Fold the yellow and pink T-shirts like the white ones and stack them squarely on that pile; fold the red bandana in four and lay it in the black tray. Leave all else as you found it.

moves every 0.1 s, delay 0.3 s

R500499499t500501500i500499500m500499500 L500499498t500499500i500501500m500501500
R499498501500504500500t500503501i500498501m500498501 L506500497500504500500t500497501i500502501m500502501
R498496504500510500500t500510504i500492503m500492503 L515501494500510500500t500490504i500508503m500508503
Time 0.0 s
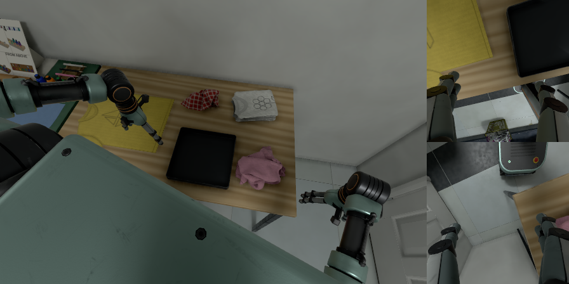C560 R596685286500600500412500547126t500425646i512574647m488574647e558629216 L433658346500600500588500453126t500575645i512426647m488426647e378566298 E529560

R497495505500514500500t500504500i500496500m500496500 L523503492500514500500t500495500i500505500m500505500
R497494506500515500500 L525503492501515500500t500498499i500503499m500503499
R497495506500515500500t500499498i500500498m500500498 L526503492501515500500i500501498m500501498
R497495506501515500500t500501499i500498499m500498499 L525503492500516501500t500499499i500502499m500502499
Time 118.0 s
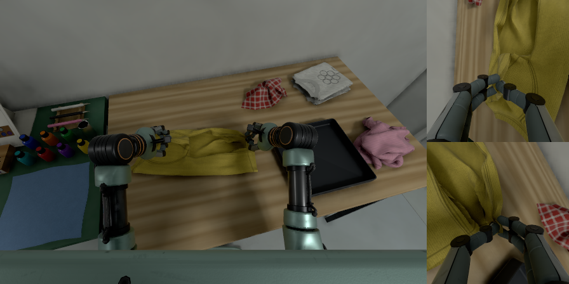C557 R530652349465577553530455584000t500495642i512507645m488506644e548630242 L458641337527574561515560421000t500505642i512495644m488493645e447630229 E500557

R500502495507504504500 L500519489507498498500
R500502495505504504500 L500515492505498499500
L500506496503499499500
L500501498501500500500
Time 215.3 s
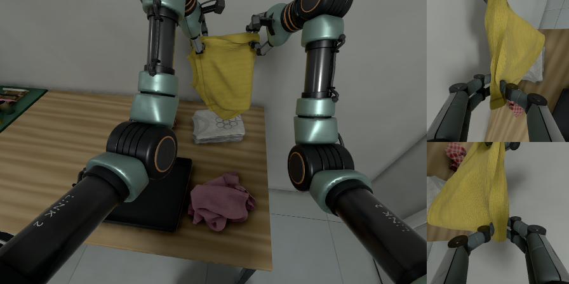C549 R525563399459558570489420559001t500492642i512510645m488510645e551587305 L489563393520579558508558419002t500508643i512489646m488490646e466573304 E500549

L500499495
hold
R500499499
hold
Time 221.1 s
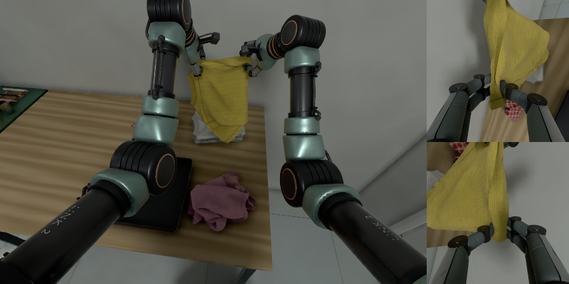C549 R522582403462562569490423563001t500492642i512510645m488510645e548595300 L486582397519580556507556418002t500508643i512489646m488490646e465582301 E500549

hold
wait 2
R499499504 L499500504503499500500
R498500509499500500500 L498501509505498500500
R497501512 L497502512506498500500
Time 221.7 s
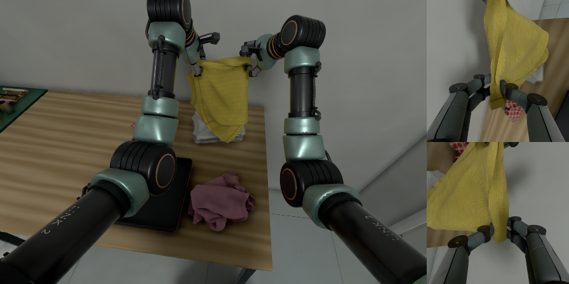C549 R522582403462562569490423563001t500492642i512510645m488510645e548595300 L486582397519580556507556418002t500508643i512489646m488490646e465582301 E500549

R497501513499500499500 L497501512506498500500
R497501513 L497501512507498500500
R498500512499500500500 L497501511507498501500
R498501511 L498501511507498501500
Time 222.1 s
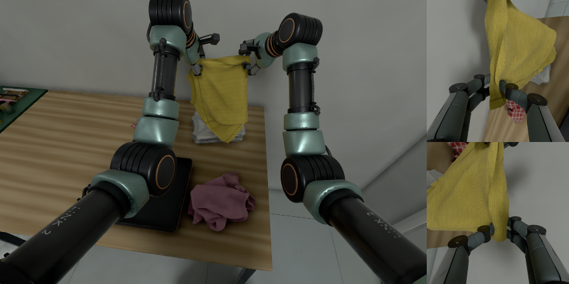C549 R522582407462562568490424564001t500492642i512510645m488510645e548592302 L486582401518577561509561421002t500508643i512489646m488490646e464583301 E500549

R498500512 L499501511506499500500
R497501512499500500500 L498502511506499500500
R498500511 L497501511506498500500
R498499506 L497500506
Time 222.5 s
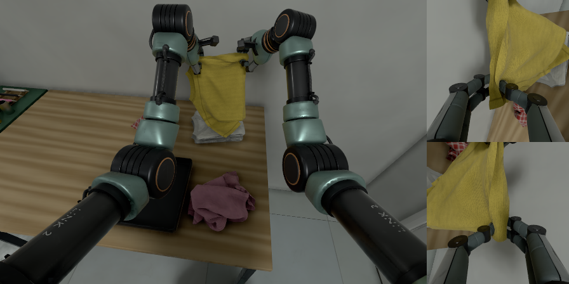C549 R521583413462564567489425565001t500492642i512510645m488510645e548586304 L485583406515571568510568427002t500508643i512489646m488490646e464585300 E500549

L499499501502500500500
R500498498
hold
R500499498
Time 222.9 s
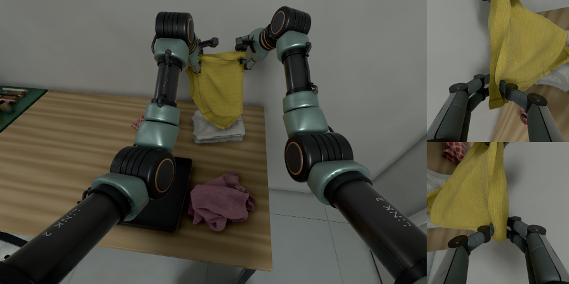C549 R520584417462565566489426566001t500492642i512510645m488510645e548581307 L484584411514566573511573432002t500508643i512489646m488490646e464585300 E500549

hold
hold
L500499499
hold
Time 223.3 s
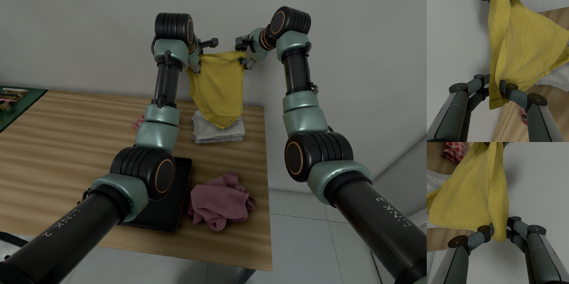C549 R520584417462564567489426566001t500492642i512510645m488510645e548581307 L484584411514566574511573433002t500508643i512489646m488490646e464586300 E500549

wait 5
R500504499 L499505500
R499510501 L499511501
R499514502500499500500 L499514502
R499513502 L499512502
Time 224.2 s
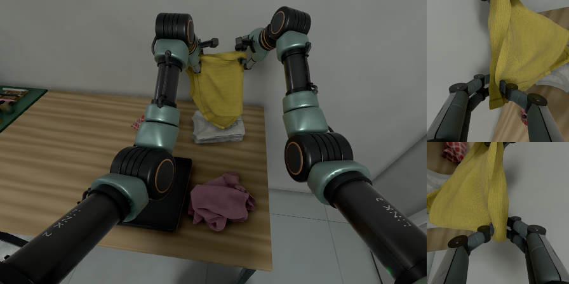C549 R520584417462564567489426566001t500492642i512510645m488510645e548581307 L484584411514566574511573433002t500508643i512489646m488490646e464585300 E500549

R500512502 L498512502
R499512503 L498512503
R499512504 L499511504
R499511504 L499511504
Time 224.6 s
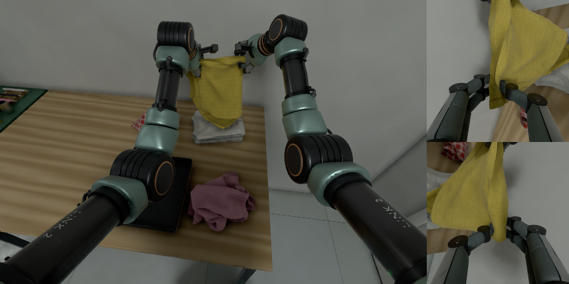C549 R520589419462564566489426566001t500492642i512510645m488510645e548582306 L484589413514566574511573433002t500508643i512489646m488490646e463587299 E500549

R499510505 L499511505500499500500
R499510506500500500500 L498511506
R498510506 L498510507
R498510506 L498510507
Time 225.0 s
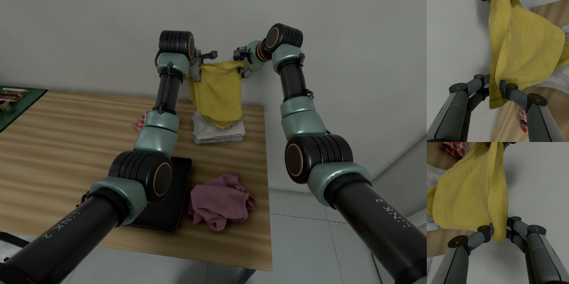C549 R519595421462564566489426566001t500492642i512510645m488510645e548582306 L484595415514566574511573433002t500508643i512489646m488490646e462588299 E500549

R498510507500501500500 L498509508
R498508507 L498508508
R499505504 L499504504
L499501500
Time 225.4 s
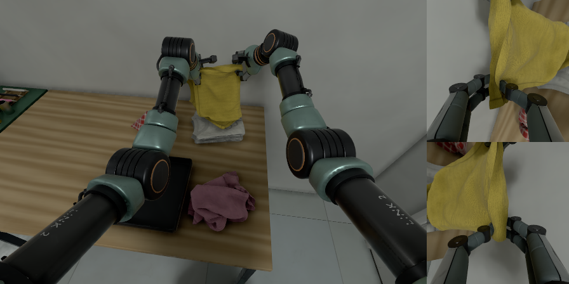C549 R519599424462565566489426566001t500492642i512510645m488510645e548579308 L483599418514566574511573433002t500508643i512489646m488490646e461587300 E500549

R500498497
hold
hold
hold
